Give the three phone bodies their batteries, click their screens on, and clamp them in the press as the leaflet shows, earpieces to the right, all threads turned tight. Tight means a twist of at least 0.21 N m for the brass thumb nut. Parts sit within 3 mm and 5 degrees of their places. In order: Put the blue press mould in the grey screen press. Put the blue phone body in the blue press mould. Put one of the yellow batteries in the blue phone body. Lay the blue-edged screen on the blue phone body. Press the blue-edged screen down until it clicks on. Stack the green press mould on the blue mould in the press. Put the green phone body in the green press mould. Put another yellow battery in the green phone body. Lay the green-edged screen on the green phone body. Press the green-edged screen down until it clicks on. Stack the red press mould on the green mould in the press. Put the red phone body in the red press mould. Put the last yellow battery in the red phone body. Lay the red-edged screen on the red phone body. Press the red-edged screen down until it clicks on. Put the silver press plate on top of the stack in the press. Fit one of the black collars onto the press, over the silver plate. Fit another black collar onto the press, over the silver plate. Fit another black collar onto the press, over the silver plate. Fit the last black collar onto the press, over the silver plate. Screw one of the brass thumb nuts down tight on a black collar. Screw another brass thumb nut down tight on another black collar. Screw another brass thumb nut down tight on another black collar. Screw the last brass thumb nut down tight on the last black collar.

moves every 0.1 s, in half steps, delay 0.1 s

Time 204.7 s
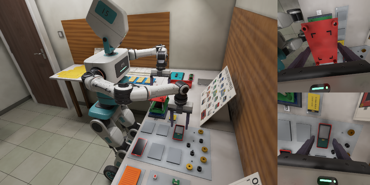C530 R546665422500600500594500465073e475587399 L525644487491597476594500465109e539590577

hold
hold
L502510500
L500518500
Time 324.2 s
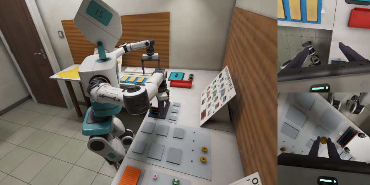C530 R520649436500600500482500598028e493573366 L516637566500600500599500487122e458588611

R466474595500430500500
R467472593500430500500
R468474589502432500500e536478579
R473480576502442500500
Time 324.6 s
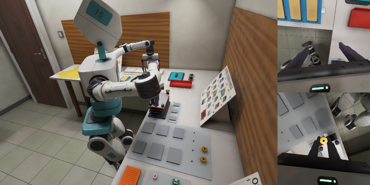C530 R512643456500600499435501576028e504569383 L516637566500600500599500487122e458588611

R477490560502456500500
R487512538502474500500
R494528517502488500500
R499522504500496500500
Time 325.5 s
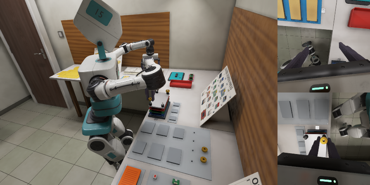C530 R507644470500600500412500547028e510569396 L516637566500600500599500487122e458588611

R498508501
R498510501
R498510501
R498512501
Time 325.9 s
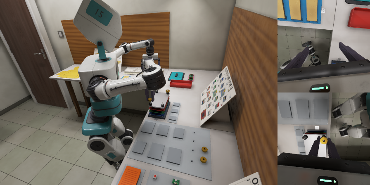C530 R507645471500600500412500548028e510569396 L516637566500600500599500487122e458588611

R500512502
R500512500
R500510500
R500508500
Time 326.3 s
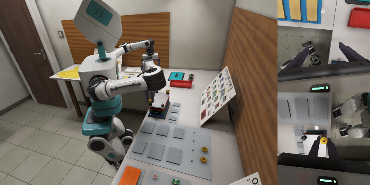C530 R507648471500600500412500547028e511571397 L516637566500600500599500487122e458588611

hold
hold
R500502502502544500500e496490499
R500502500502590500500
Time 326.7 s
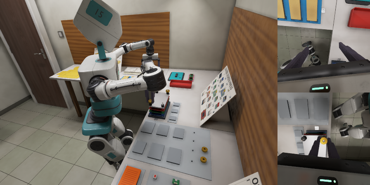C530 R507649470500600499412500548027e511571397 L516637566500600500599500487122e458588611

R500502500500606500500
R500502500500608500500e495480503
R500502500500608500500
R500502500500608500500
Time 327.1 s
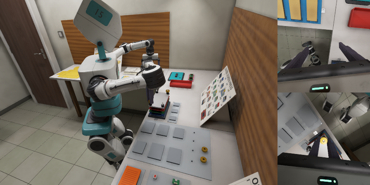C530 R507649470500600500456500590027e510567397 L516637566500600500599500487122e458588611

R500502500500606500500e495484503
R500502500500606500500
R500502500500608500500e493478504
R500502500500608500500
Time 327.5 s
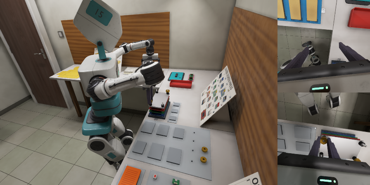C530 R507649471500600500544500590027e509564398 L516637566500600500599500487122e458588611

R500502500500606500500
R500502500500600500510e490476506
R500502500500564500506
hold
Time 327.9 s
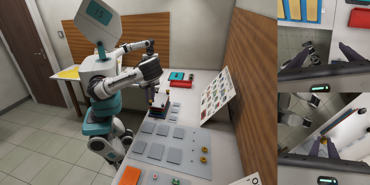C530 R507649471500600500595500532027e507559399 L516637566500600500599500487122e458588611

hold
R500502502
R502500517
R503500532
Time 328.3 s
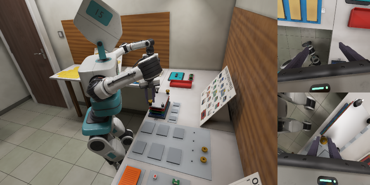C530 R507649471499600500597501522033e507558400 L516637566500600500599500487122e458588611

R495500521
R491498504
R490500481
R496500466
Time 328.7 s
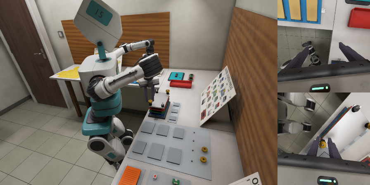C530 R506649475499600500597501523033e508558403 L516637566500600500599500487122e458588611

R502500457
R504500460
R506502475
R510502494
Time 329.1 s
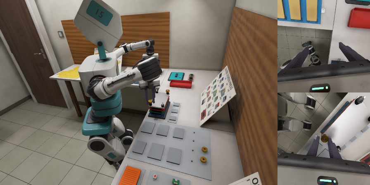C530 R507649468500600500597500522033e506559396 L516637566500600500599500487122e458588611

R510500517
R504500534
R498500541
R496500540
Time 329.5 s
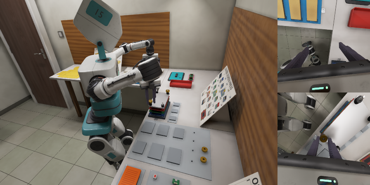C530 R508649470499600499597501523034e507559398 L516637566500600500599500487122e458588611

R492500525e501488521
R490500506e497488505
R492500484
R498500467
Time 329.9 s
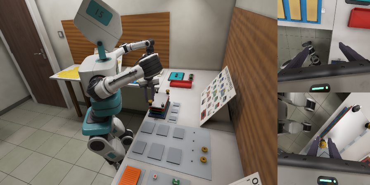C530 R506650475499600500597501523033e508558404 L516637566500600500599500487122e458588611

R502500459
R502500459
R507500473
R510500492
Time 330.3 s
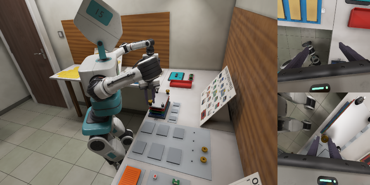C530 R507649468500600501597500523034e506558396 L516637566500600500599500487122e458588611

R508500516
R504500534
R498500543
R496500540
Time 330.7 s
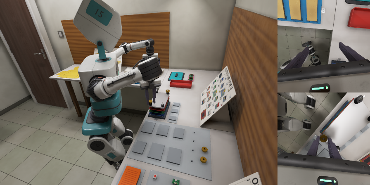C530 R508650469499600500597501523034e507559398 L516637566500600500599500487122e458588611

R493500527
R490500506
R490500481
R496498466
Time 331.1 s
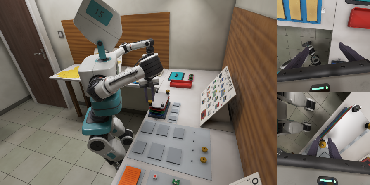C530 R506650475499600499597501523033e508558404 L516637566500600500599500487122e458588611

R502500459
R502500459e486496464
R506500475
R510500494
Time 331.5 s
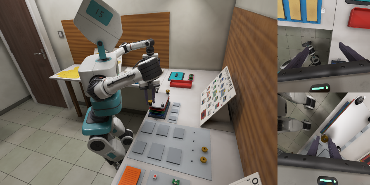C530 R507649468500600501597500522034e506558396 L516637566500600500599500487122e458587611

R510500517
R504500534
R498500541
R496500540
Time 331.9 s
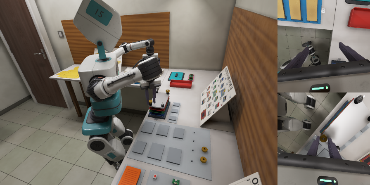C530 R508650469499600499597501523034e507558399 L516637566500600500599500487122e458587611

R493500527
R488500507
R490500481
R498498467
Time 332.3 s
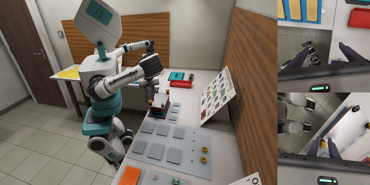C530 R506650475499600500597501523033e508558404 L516637566500600500599500487122e458587611

R502500457
R504500460
R506500475
R510500492
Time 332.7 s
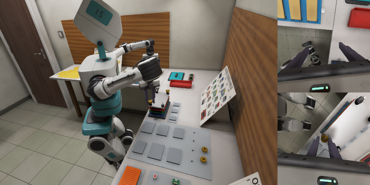C530 R507650469500600501597500522034e506559396 L516637566500600500599500487122e458587611

R510500517
R504502534e507492537
R496500542e508490543
R496498540
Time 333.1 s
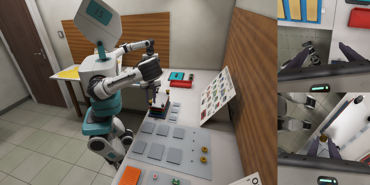C530 R508650469499600500597501523034e507559399 L516637566500600500599500487122e458588611

R494500525
R490500506
R490500483
R498498467
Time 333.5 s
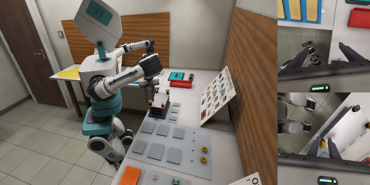C530 R506650474499600500597501523033e508558404 L516637566500600500599500487122e458588611

R502500457
R502502459
R506502475
R510502492
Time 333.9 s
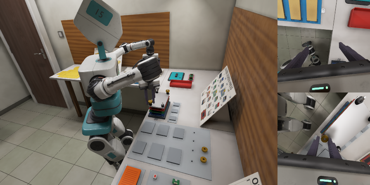C530 R507650468500600501597499523034e506558396 L516637566500600500599500487122e458588611

R510500517
R504500534
R498500543
R496500540
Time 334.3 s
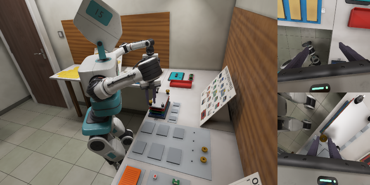C530 R508650469499600499597501523034e507559398 L516637566500600500599500487122e458588611

R494498525
R488498505
R490500483e492490484
R497500470
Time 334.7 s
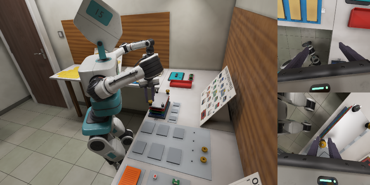C530 R506650474499600500597501523033e508559403 L516637566500600500599500487122e458588611

R498500475
hold
R493502494
hold
